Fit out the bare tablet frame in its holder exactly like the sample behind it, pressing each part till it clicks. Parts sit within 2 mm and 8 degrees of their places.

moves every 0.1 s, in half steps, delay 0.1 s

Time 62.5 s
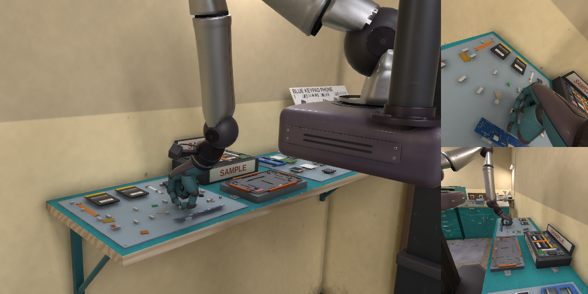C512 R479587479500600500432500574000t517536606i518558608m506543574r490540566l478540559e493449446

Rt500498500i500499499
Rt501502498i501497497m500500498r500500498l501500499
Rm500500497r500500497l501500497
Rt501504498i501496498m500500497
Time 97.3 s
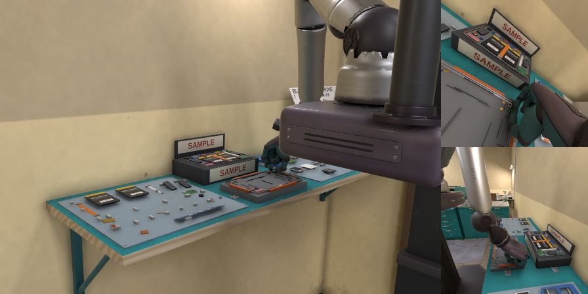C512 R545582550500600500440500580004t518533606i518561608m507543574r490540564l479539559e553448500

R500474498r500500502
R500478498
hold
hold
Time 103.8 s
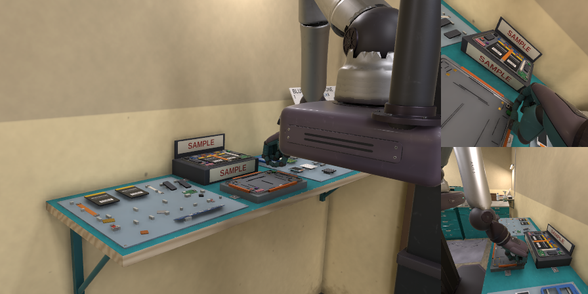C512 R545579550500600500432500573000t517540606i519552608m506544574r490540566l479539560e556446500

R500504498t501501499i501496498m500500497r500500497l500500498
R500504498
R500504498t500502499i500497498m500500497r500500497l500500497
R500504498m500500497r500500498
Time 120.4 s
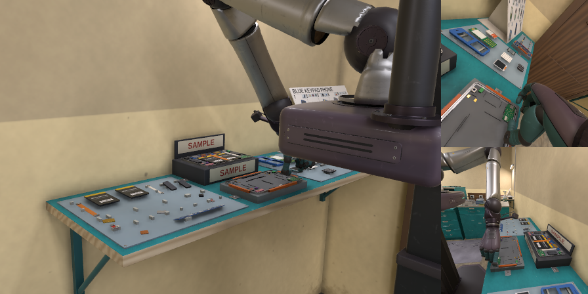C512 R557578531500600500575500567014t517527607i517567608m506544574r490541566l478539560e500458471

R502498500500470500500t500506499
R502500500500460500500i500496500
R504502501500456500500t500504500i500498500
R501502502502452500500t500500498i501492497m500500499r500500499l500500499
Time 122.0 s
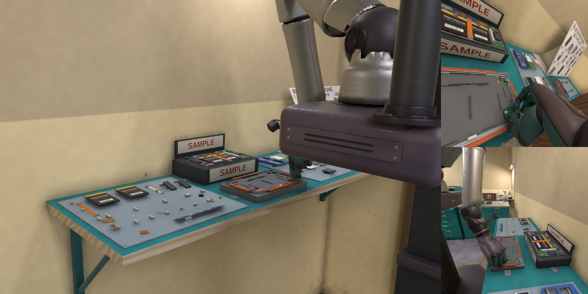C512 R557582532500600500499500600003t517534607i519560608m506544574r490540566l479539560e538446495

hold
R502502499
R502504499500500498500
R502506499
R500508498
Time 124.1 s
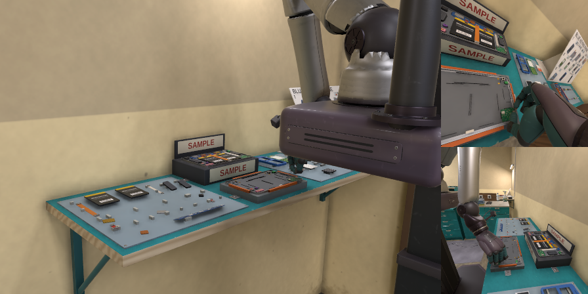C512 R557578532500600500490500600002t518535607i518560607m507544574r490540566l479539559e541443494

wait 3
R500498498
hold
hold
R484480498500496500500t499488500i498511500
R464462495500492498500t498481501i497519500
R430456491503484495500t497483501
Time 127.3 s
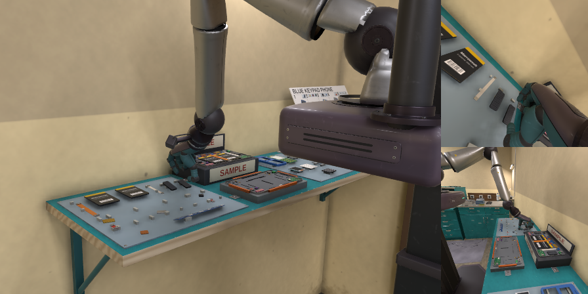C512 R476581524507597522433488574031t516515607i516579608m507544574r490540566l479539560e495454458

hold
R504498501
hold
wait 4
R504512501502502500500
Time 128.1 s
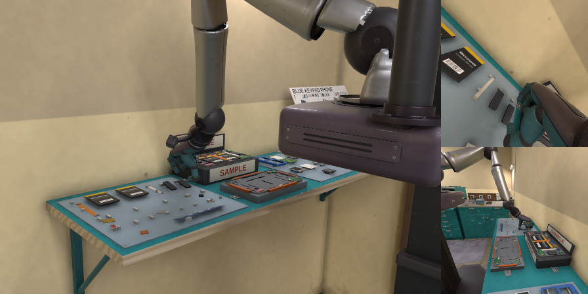C512 R476581524507597522434488574031t516515607i516579608m507544574r490540566l479539560e495454458

R503524503502504500500
R505532505
R504528507
R505520505
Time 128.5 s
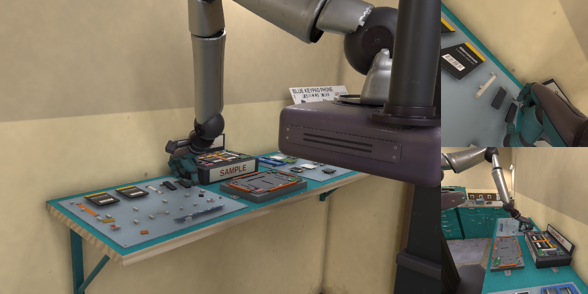C512 R476586525507597522435488575031t516515607i516579608m507544574r490540566l479539560e493458459

R503514503
hold
hold
hold
Rt501505499i501495500
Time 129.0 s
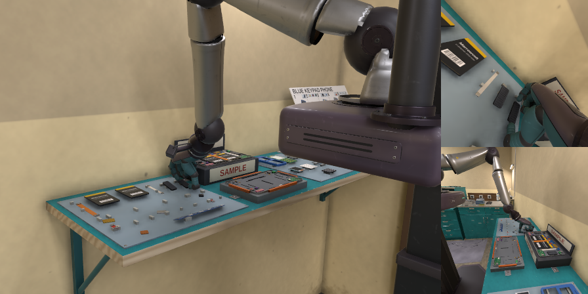C512 R477587526507597522435488575031t516515607i516579608m507544574r490540566l479539560e493460459

hold
Ri501495500
Rt501504500i501495500
Rt500501500i500498499
Rt500503500i500497499m500500497r500500497l500500498
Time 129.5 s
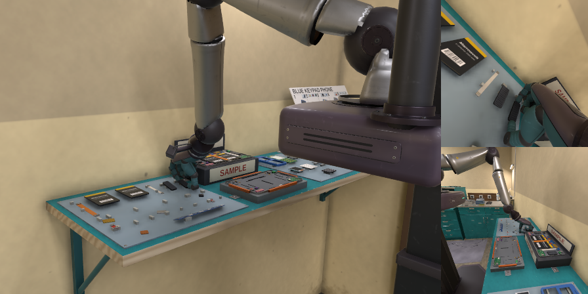C512 R477588526507597522435488575025t516519606i517574608m507544574r490540566l479539560e493460459

R502498500t500503499l501500497
R502494500t500504499i500496499m500500497r500500497
R502488500m500500497r500500497l501501497
R504480501
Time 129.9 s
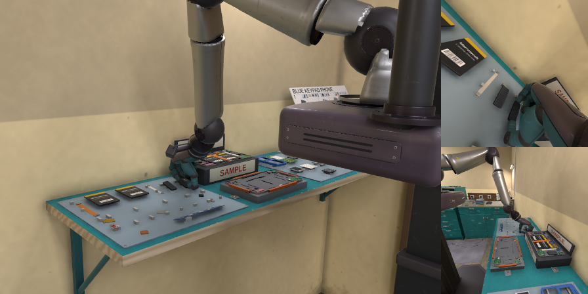C512 R476587526507597522435488575024t516519606i516574607m507544571r490540563l479539557e493459459

R504474499m500500497r500500497l500500498
R502472499m500500497r500500497l500500498
R502476500
Rm500500497r500501498l500501498
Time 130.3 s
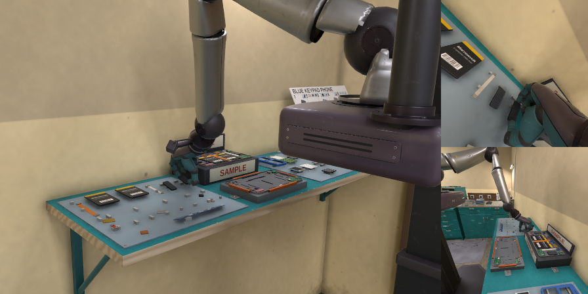C512 R477583526507597522435488575024t516520607i516574607m507544567r490540559l479540554e494456458

hold
hold
Rm500501499r499502499l500501499
R502498499
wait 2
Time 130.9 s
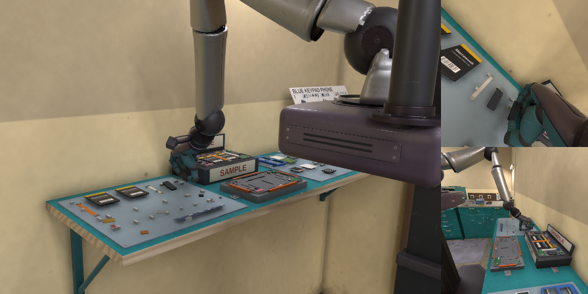C512 R477582526507597522435488575025t516520607i516574607m507545564r490542557l478541552e494455458

hold
hold
R502498499
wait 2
R518474494
R538452489499498498500
R571446478497496495500
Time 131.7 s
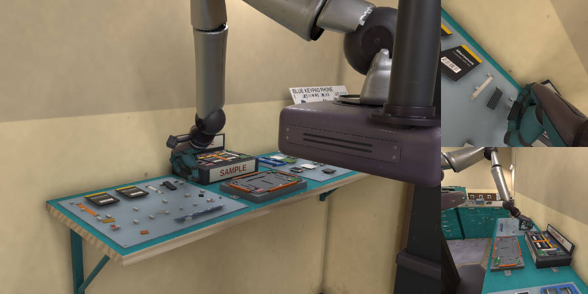C512 R479579525507597522435488575025t516520607i516574607m507545564r490542557l478541552e496451458

R602460470496494493500
R629478460494492490500
R643490455493492488500
R641502454493492488500e538482538
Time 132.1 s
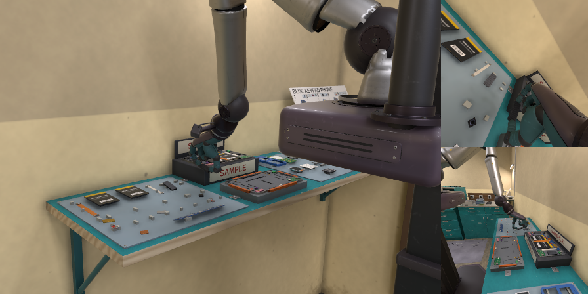C512 R498574519512597520431493572025t516520607i516574607m507545564r490542557l478541552e504442462

R626512459494492490500e525500539
R594534470496494493500
R563550480497496495500
R533544490
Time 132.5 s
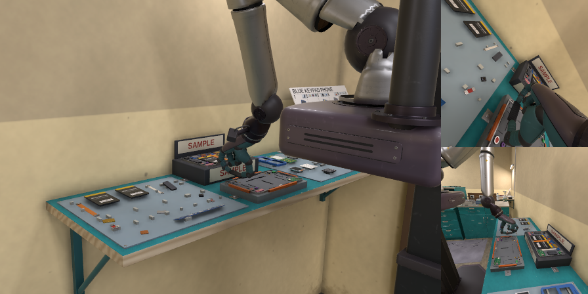C512 R516578513516597518428499570025t516520607i516574607m507545564r490542557l478541552e506445469

hold
R507506498
hold
hold
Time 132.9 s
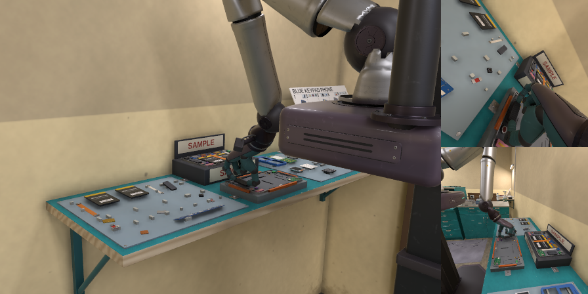C512 R518581512516597518428499569025t516520607i516574607m507545564r490542557l478541552e505448471

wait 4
R503502497498500500500
R503506495
R503508497
R502508499
hold
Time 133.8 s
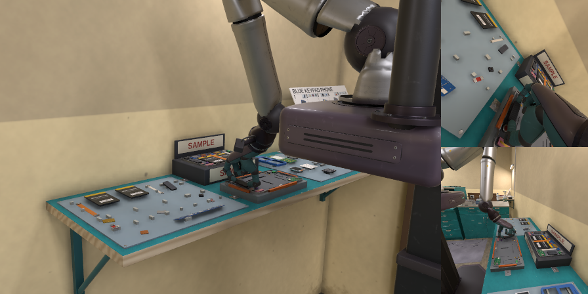C512 R518582512517597517428500569025t516520607i516574607m507545564r490542557l478541552e505449471

R502502499
hold
hold
hold
Rt500503499i500497499
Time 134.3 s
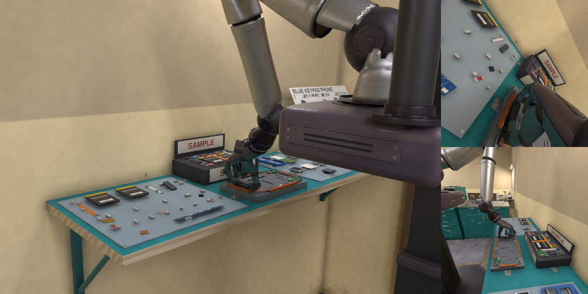C512 R518583512517597517428500569025t516520607i516574607m507545564r490542557l478541552e505450472

Rt500501500i500499500
Rt499499500i500501500
R502498500t498497501i499503500
Rt499496502i499504500
Ri500503500
hold
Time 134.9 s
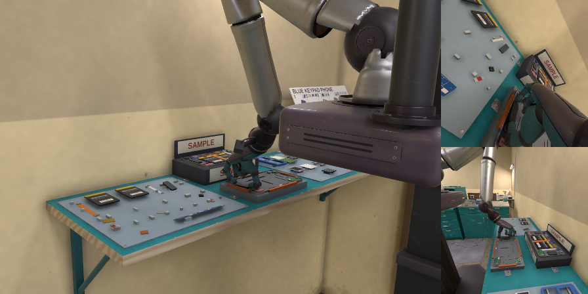C512 R518583512517597517428500569029t515517608i516578608m507545564r490542557l478541552e505449472

Rt501497501
Rt501497501
hold
Rt501497501
hold
R502500499
R502496499
R502490499
R502480499
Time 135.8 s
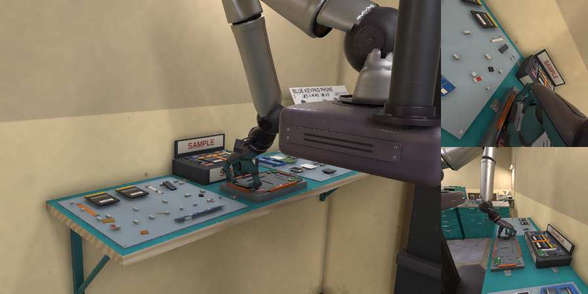C512 R518582512517597517428500569032t516514609i516578608m507545564r490542557l478541552e506449471

R502474499t500501500i499501501m500499503r500500502l500500502
R502480499t500502499m500499506l501498503
R502488499m500500506r500498506l501498504
Rm500500506r500498505l500499502
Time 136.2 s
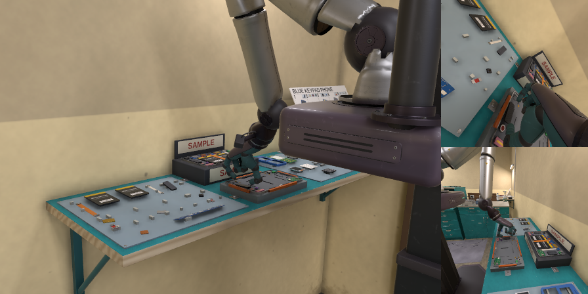C512 R518579512517597517428500569031t516515608i516579608m507544568r490542559l478540554e507445470

Rm500500505r500499504l500500502
Rr500500502l500500502
Rr500500502
Rt501504498i501495499r500500502l501499503
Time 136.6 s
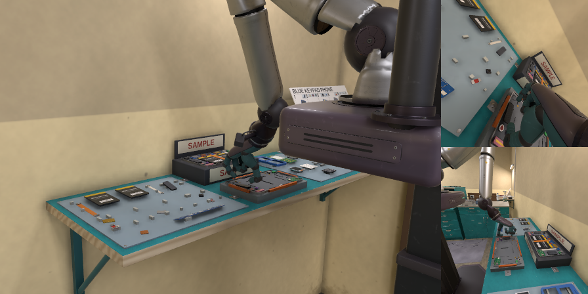C512 R518579512517597517428500569031t516516608i516579609m507544574r490540564l478540557e507445470

hold
R502500500498500501500t500503499
R502500500497500503500t500504500i500495500
R501500502495500505500i500495500
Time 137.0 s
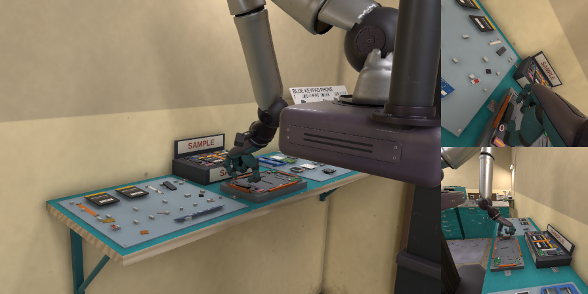C512 R518579512516597516428500569024t516520607i516574608m507544574r490540566l479539559e508445471

R502502500494500507500t500503500i500495500
R502502500494500507500i501495500
R502502500492500506500t501502500i501495500
R502500500492500506500t501503500i501495500
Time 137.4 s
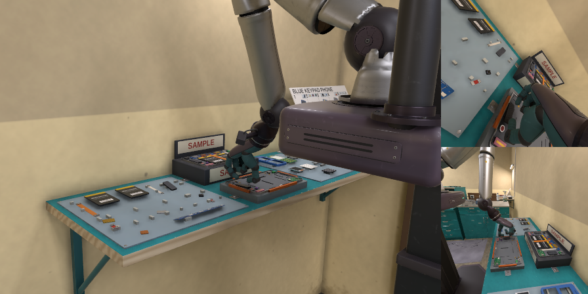C512 R518579512513598513428500569017t517523607i517567608m507544574r490540566l479539559e511444474

R502502500492500508500t501504500i501495500
R502502500494500509500t500504500i500495500
R502502500494500509500t500504500i500495500
R502502500494500507500t500504500i500495500
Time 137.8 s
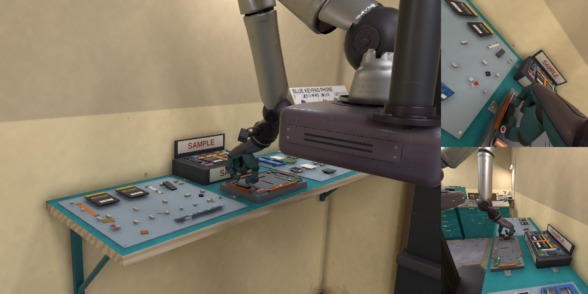C512 R518580512508599508428500569010t517527607i518561608m507544574r490540566l479539559e515444478

R502502500492500506500t500504500i500495500
R502502500492500506500t500504500i500495500
R502502500492500508500t500504500i500495500
R502502500494500507500t500504500i500495500
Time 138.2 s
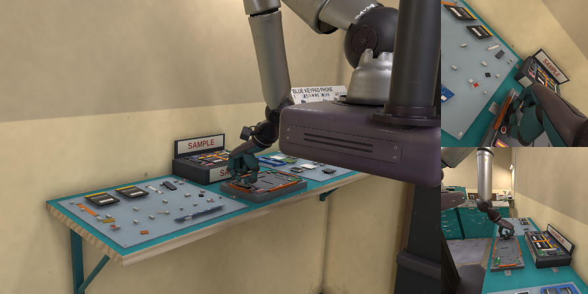C512 R517580512504600504428500569002t517532607i519555608m507544574r490540566l479539559e519444481

R502502500494500507500t500504500i500496500
R500502498495500505500t500504499i500497499
Rt500504499
R502504499t500504500
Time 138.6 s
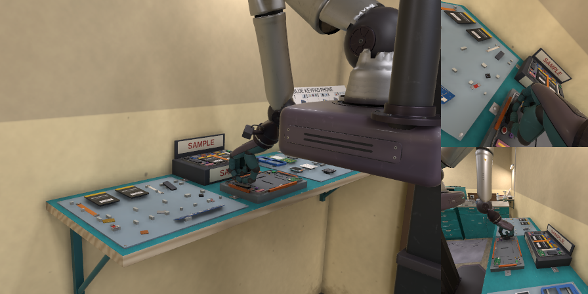C512 R517581512501600501428500569000t517537606i519551608m507544574r490540566l479539559e521444484

R502508500500500502500t500504500
R502512500t500504500
R500510500t500500499
R502508499t501502498i501497498m500500498r500500498l500501499
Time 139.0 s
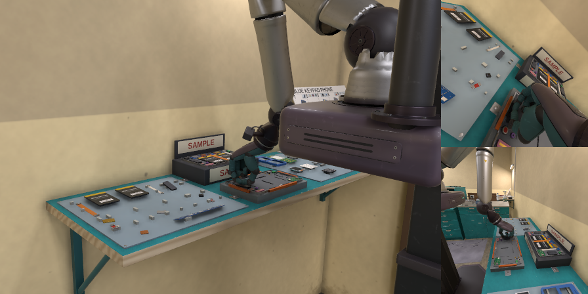C512 R517582512500600501428500569000t517540607i519552608m507544574r490540566l479539559e521446485

R502504499i501497499m500500497r500500497l500501498
R506502501t501504498i501496498m500500497l501500497
R507502504m500500497r500500497l501500497
R507502506m500500497r500500497
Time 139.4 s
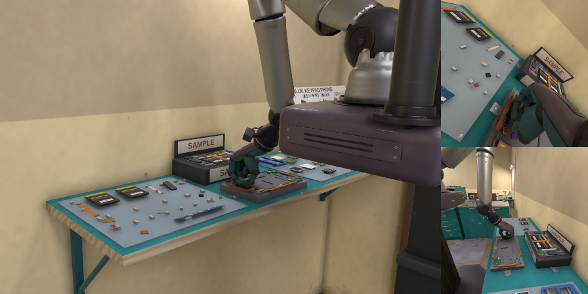C512 R517583512500600501428500569000t518540606i520550607m507544571r490540563l479539556e522446485

Ri500497499m500500497l500500498
R505502503m500500497r500500497l500500498
Rm500500497l500501498
R504498499m500500497r500501498
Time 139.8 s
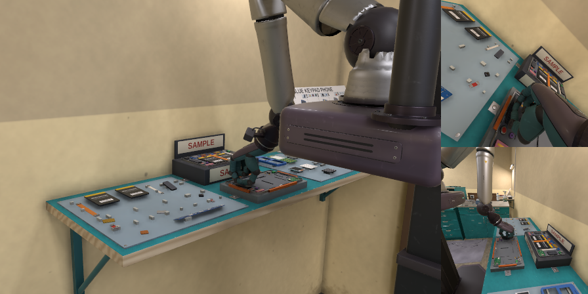C512 R518583513500600501428500569000t518540606i519550607m507544567r490540560l479539554e522446486

R502490499m500501498l500501499
R502480499r500501499l500501499
R502468499r500501499
R502468499r500501499
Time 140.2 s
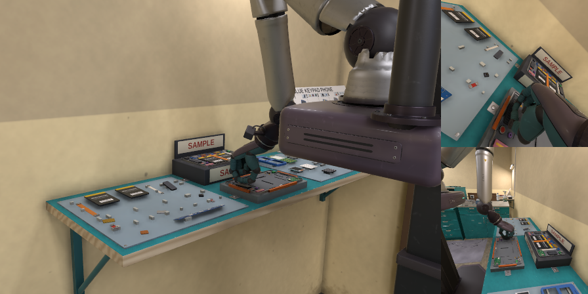C512 R518581513500600500428500569000t518540606i519550607m507545565r490541558l478541553e523445485

hold
hold
hold
Rt500502499i500498499
Rm500499502r500500501l501499501
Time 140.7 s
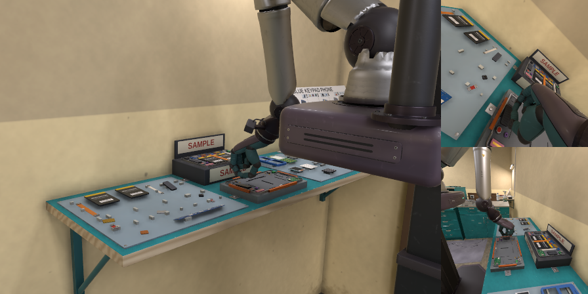C512 R518578513500600501428500569000t517539606i519551607m507544566r490542558l479541553e524441483

Rt500501499i500499499r500500502l501499502
R503504497m500499502
R503512495
R504516493m500500501
R503518495498500501500
R503516497r500499501
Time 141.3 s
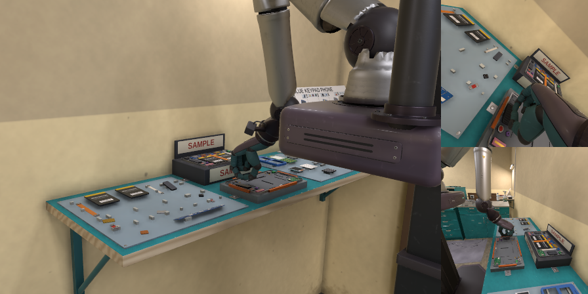C512 R518579513501600500428500569000t517539606i519551607m507544567r490542560l479540554e524442484

R502516499
R500514498
R500510498
R500504498500504500500
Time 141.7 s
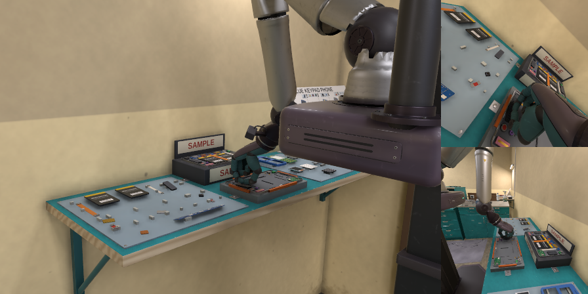C512 R518582512500600499428500569000t517539606i519551607m507544567r490541561l479540554e523446486

R500502500500506500500
R500502500500512500500
R500500502500516500500
R500500502500516500500t501504498i501497499r500501499
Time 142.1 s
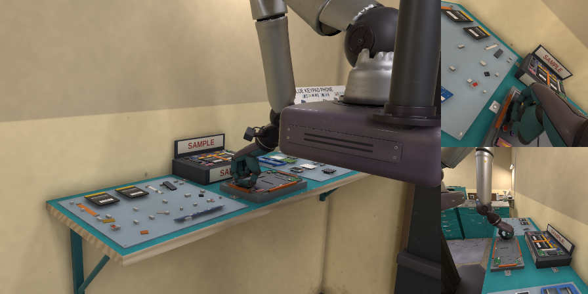C512 R518583512500600499431500573000t517539606i519550606m507544567r490541561l479540554e522446485

R500500502500512500500t501504499m500501499r500501498l500501499
R500500502m500501498
Ri500497499r499501498l500501498
R500494500m500500498
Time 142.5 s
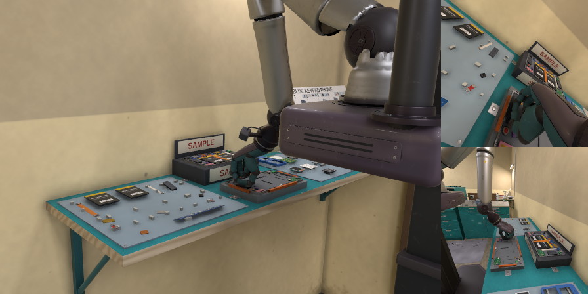C512 R518583513500600499436500577000t517540606i520550607m507545566r490542559l479541553e521446485

R500486498
R502474499r500500499
R502466499
R502472500
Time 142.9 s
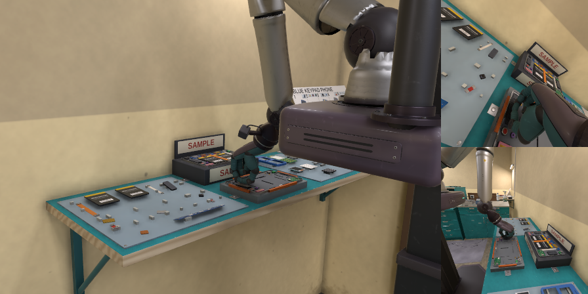C512 R518581513500600499436501577000t517540606i520550607m507544565r490542558l478541552e522444484

hold
hold
hold
R503506497502500500500t500502499i500498499m500500501r500500501l500500501e486510499
